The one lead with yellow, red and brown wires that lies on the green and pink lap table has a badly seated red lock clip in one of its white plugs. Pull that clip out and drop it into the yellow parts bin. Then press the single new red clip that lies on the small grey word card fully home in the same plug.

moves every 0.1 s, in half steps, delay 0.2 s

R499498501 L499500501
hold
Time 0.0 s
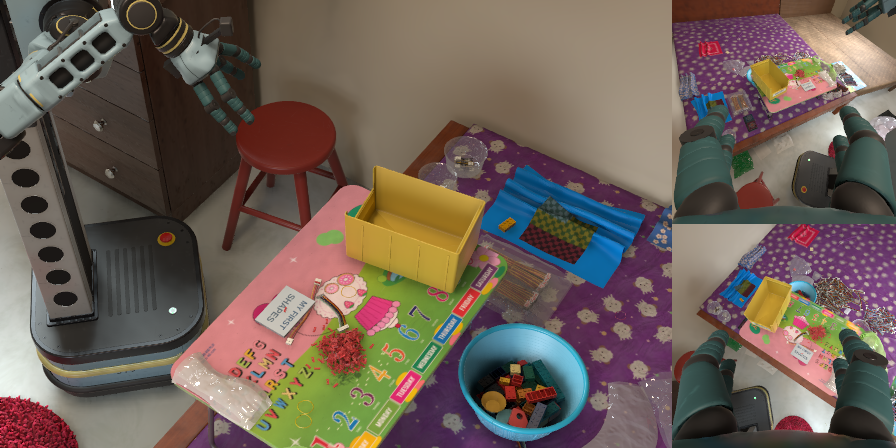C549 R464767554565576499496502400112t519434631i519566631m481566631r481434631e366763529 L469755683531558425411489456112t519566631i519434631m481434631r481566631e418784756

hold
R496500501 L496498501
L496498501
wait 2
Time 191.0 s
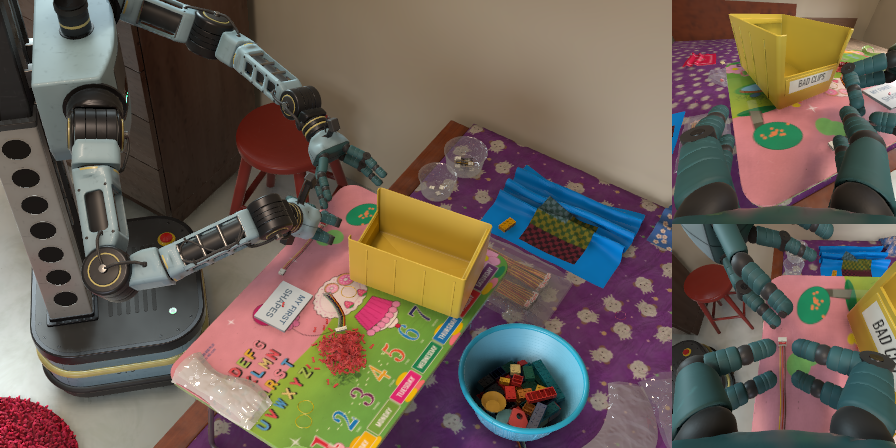C549 R492875582538571560584500446013t519486609i519515609m481515609r481485609e399854533 L510871601549534420415498448112t519566631i519434631m481434631r481566631e431849702

L497498503500500500500
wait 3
R497498503
R496498504
hold
hold
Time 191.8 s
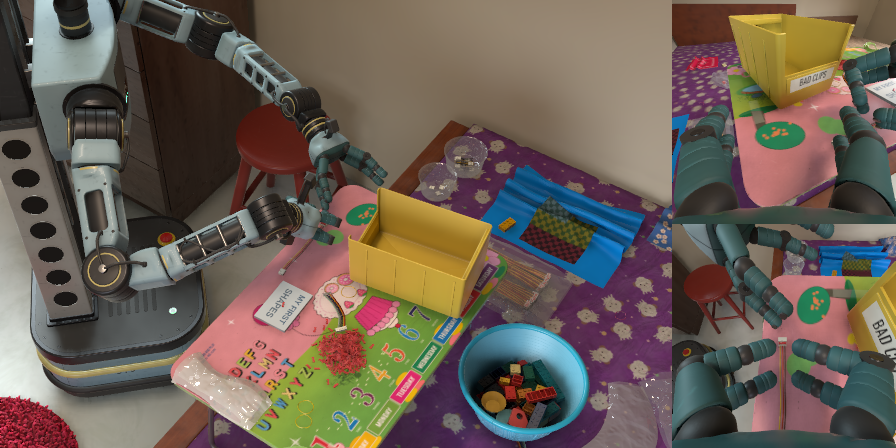C549 R492875582538571560584500446013t519486609i519515609m481515609r481485609e399854533 L510871601549534420415500448112t519566631i519434631m481434631r481566631e431849702

hold
L497506497
L499514490500498500500
L499520487
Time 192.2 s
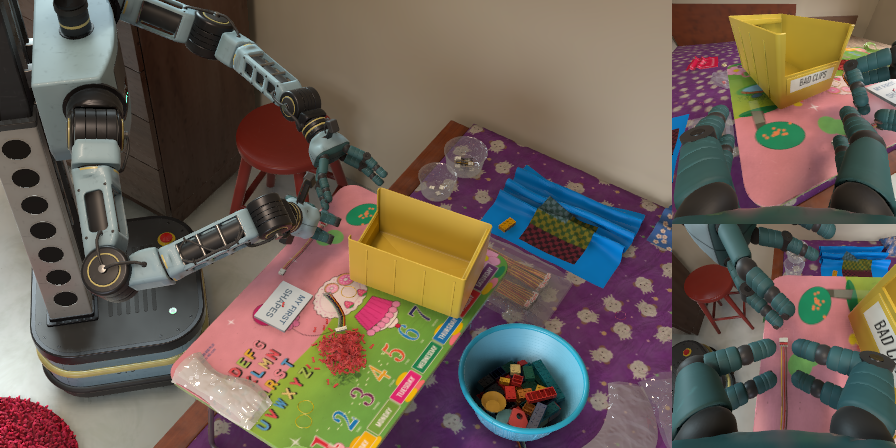C549 R492875583538571560584500446013t519486609i519515609m481515609r481485609e399855533 L510871601549534420415500448112t519566631i519434631m481434631r481566631e431849702

L500520489
L500516494
L499512496
hold
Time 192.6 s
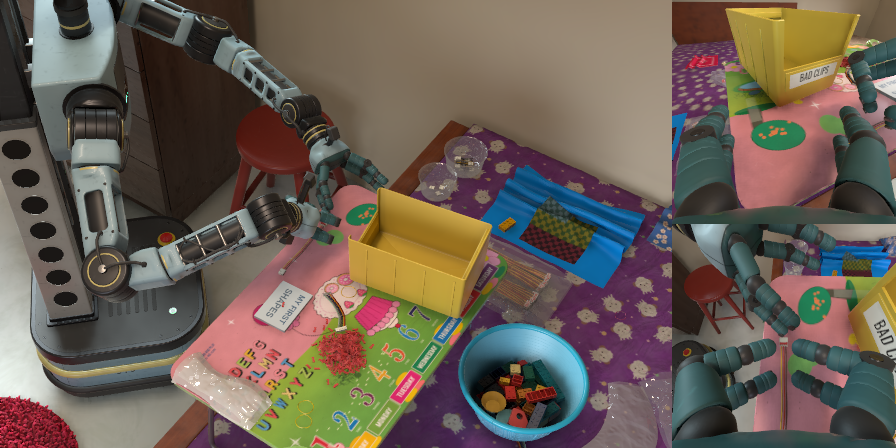C549 R492875583538571560584500446013t519486609i519515609m481515609r481485609e399855533 L511875599550534420415500447112t519566631i519434631m481434631r481566631e430851698

hold
hold
L497500503
L497502503
L497504503
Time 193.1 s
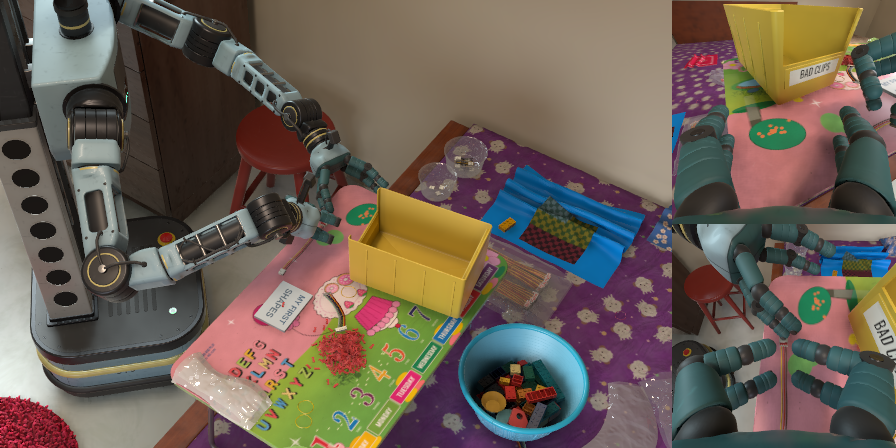C549 R492875583538571560584500446013t519486609i519515609m481515609r481485609e399855533 L511876598550534420415500447112t519566631i519434631m481434631r481566631e430851697

L499504501
L499504501
L497506500
L499508499
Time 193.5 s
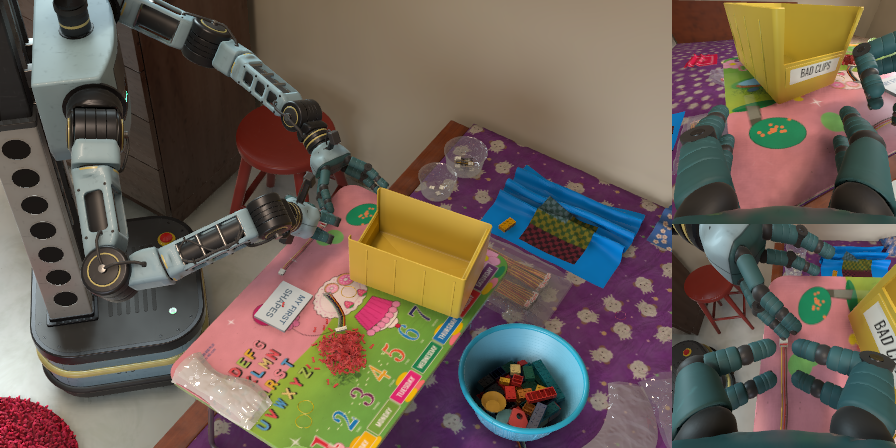C549 R492875583538571560584500446013t519486609i519515609m481515609r481485609e399854533 L511877599550534420415499447112t519566631i519434631m481434631r481567631e429851696

L499510499
hold
hold
hold
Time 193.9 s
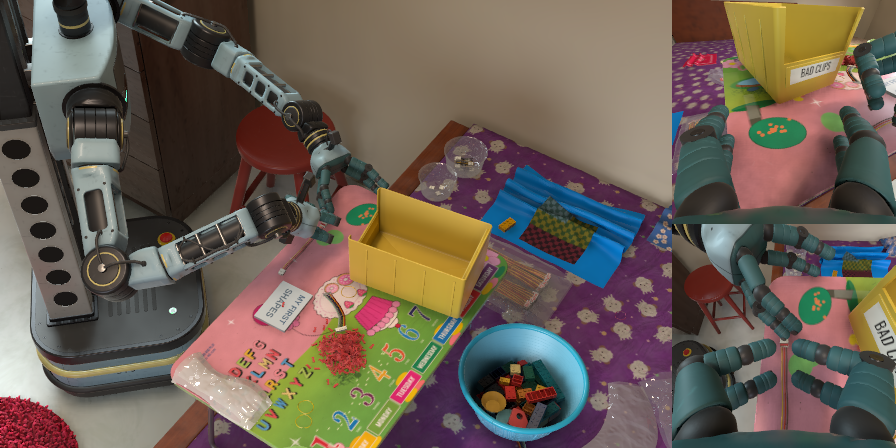C549 R492874583538571559584500446013t519486609i519515609m481515609r481485609e399855533 L511877598549533420415498447112t519566631i519434631m481434631r481567631e429851696

R497504500488500508500 L497504500r500499501
R496508498475498515500e526444481 L494498500
R496512496467498520500 L496494501
R495514494465498521500 L497492500
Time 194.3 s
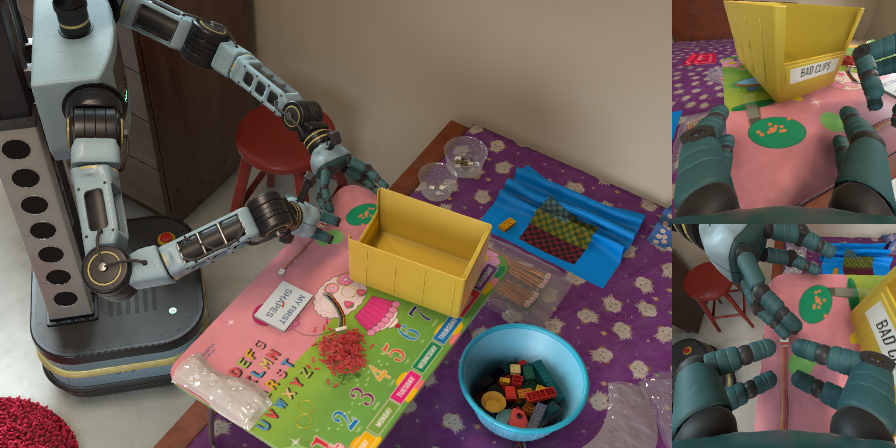C549 R492876583535575555584500446013t519486609i519515609m481515609r481485609e401851531 L511877598549534420415498447112t519566631i519434631m481434631r481566632e429851696

R493514493465500521500
R492514491464500523500 L496494498r500500499
R492514491464502523500 L494498500
R495514494464500523500 L496502501r500501499
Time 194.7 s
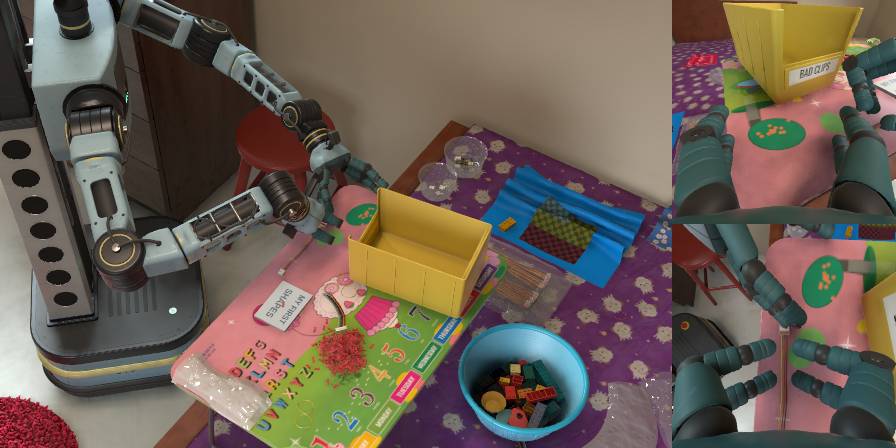C549 R491879581524590538585500447013t519486609i519515609m481515609r481485609e408839530 L511876598550534420415500447112t519566631i519434631m481434631r481565632e430851697

R497514497465500521500 L497504500
R496514498469500520500 L499504501
R496512498474500516500 L497506500
R496508498481500512500 L497508500
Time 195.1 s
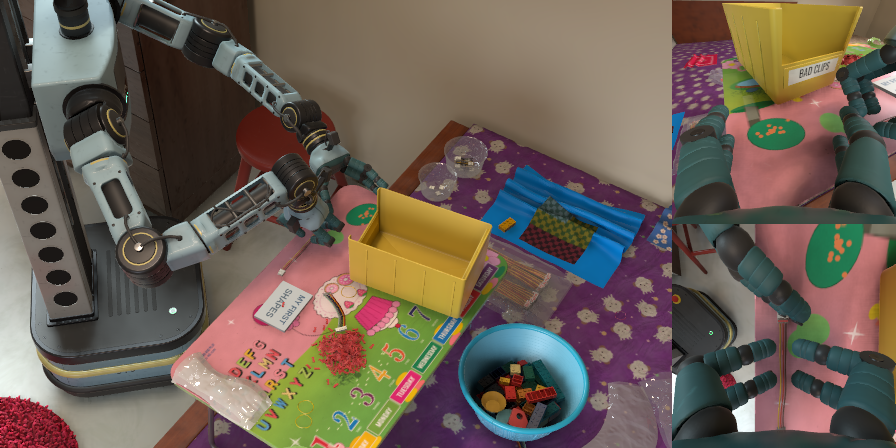C549 R490882579511598518585500447013t519486609i519515609m481515609r481485609e417845535 L511877598550534420415500447112t519566631i519434631m481434631r481566631e430851696

R497504500487498507500 L497510500
L497512500
hold
hold
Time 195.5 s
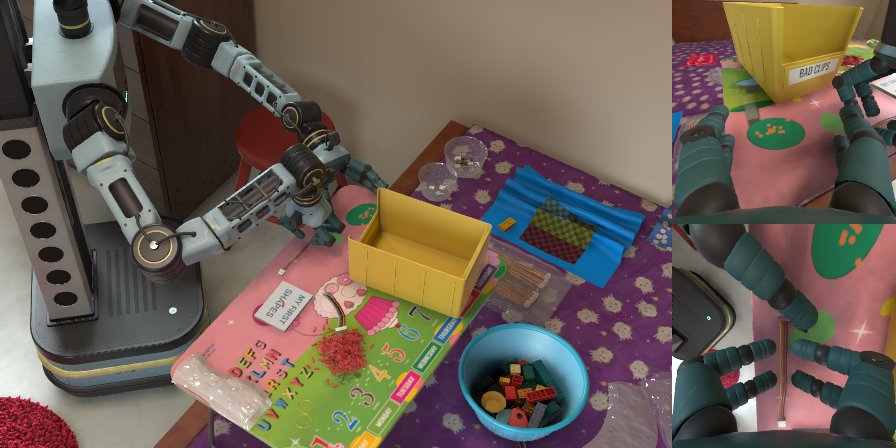C549 R490883579506599509585500447013t519486609i519515609m481515609r481485609e421847538 L511877598549533420415498447112t519566631i519434631m481434631r481566631e429851696

hold
Lr500501500
hold
R500500500
Lr500501500
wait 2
R504502507494500505500
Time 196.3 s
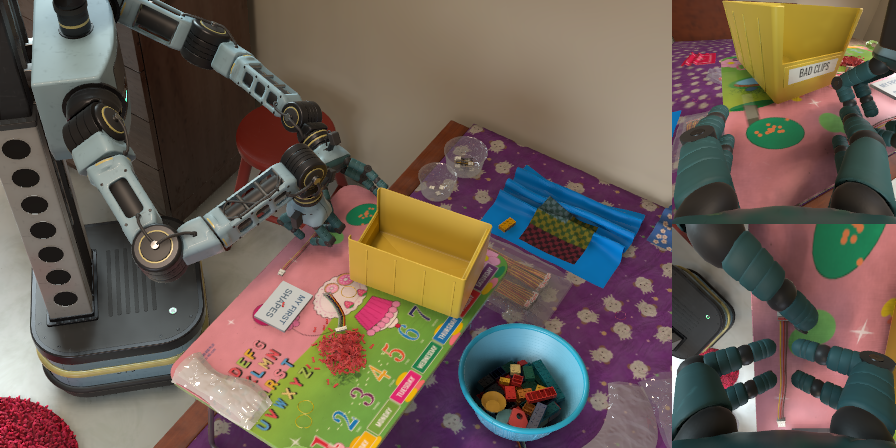C549 R490883579506599509585500447013t519486609i519515609m481515609r481485609e421847538 L511877598549533419415497447112t519566631i519434631m481434631r481565631e429852695

R508506514488500508500 Lr500502500
R511508520486500508500
R511508520487500507500e533504527
R508506514491500505500e523496517 L499510499r500502499
R505508509e517492509
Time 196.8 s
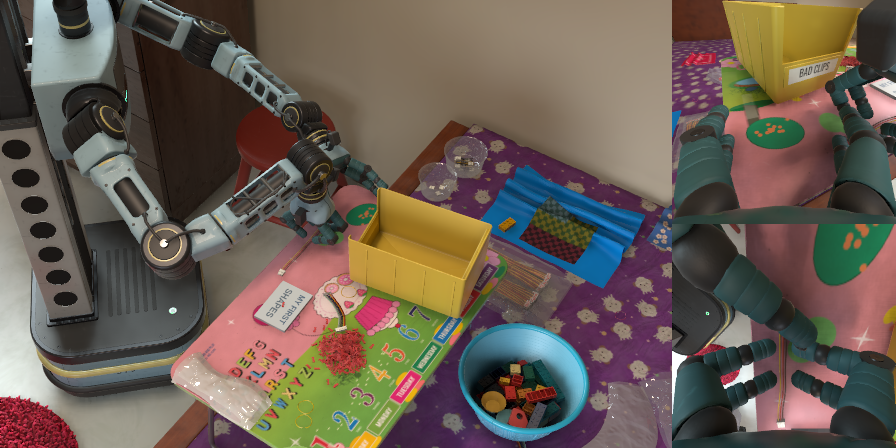C549 R491884581501600503585500447013t519486609i519515609m481515609r481485609e427849543 L511877598549533419415497447112t519566631i519434631m481434631r481566632e429852695

R501508504497500500500
R500508503
R499506501 Lr500502499
R500506500
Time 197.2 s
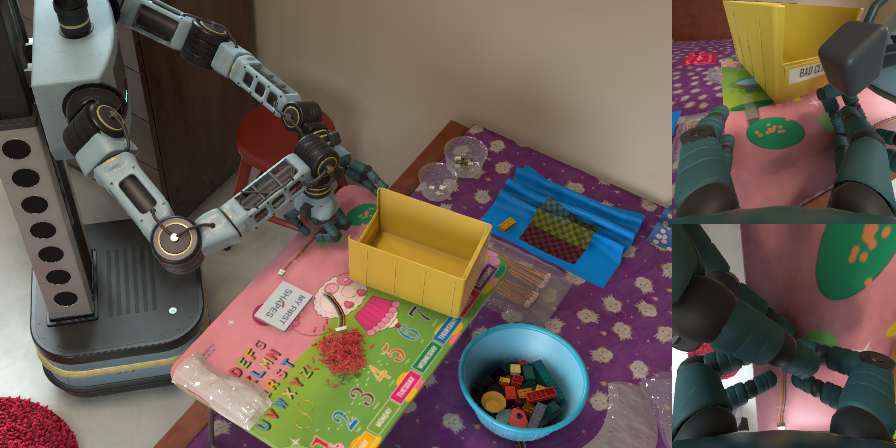C549 R492886582500600499585500447013t519486609i519515609m481515609r481485609e429848544 L511877598549533419415497447112t519566631i519434631m481434631r481566631e429852695

hold
R500504500
Lr500502499
Rt500499500
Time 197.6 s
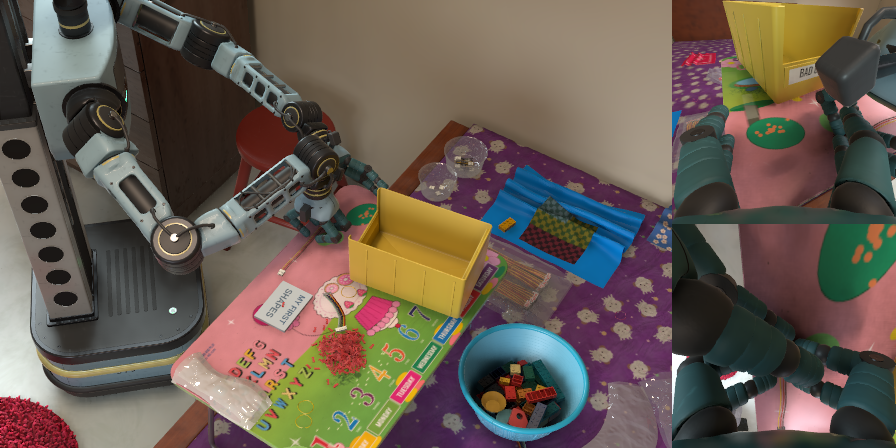C549 R492887582500600499585500447013t519486609i519514609m481515609r481485609e429848544 L511877598549533420415497447112t519566631i519434631m481434631r481566631e429852695

hold
hold
R500500500 Lr500502499
R500496500t500499501i500500501
R500492500r500500501
R499490501
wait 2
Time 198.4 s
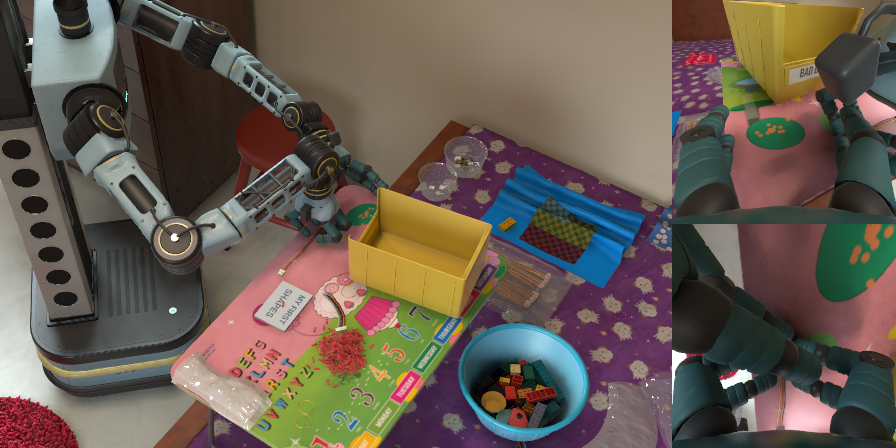C549 R492886582500600499585500447014t519485609i519515609m481515609r481485609e429848544 L511877598549533419415497447112t519566631i519434631m481434631r481566631e429852695

Rt500501500
Lr500501499
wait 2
Rt500505500i500495500m500495500r500505500
Lr500501500
Rt500505500i500495500m500495500r500506500
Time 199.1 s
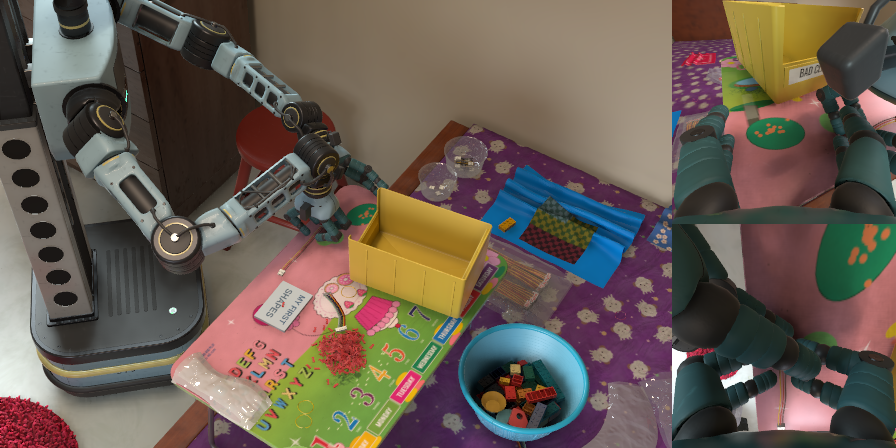C549 R492885582500600499585500447012t519486609i519514609m481515609r481485610e429848544 L511877598549533420415497447112t519566631i519434631m481434631r481566630e429852695

Rt500505500i500495500m500495500r500506500
Rt500500499i500495500m500495500r500506500
Ri500500499m500495500 Lr500501500
Rt500504497i500495496m500497498r500503497
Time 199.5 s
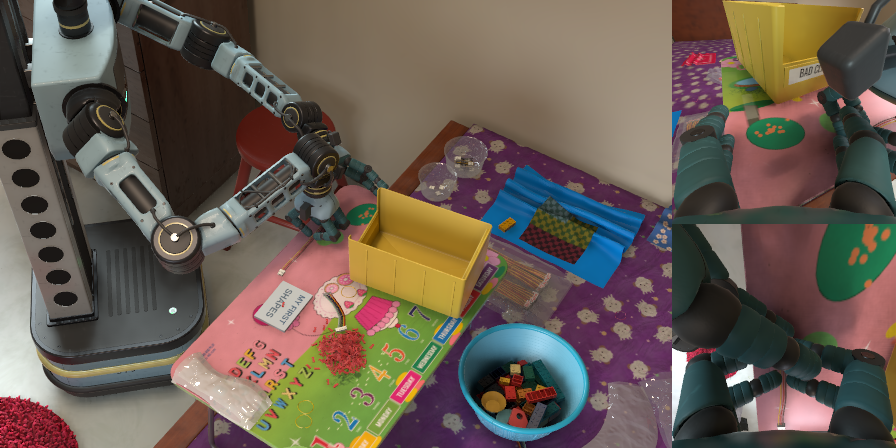C549 R492885583500600499585500447003t519491610i519510610m481509609r481491610e429848544 L511877598549533420415497447112t519566631i519434631m481434631r481566631e429852695

Rm500497497r500503496
Lr500501501
Rm500497497r500504497
Ri500494496r500504497
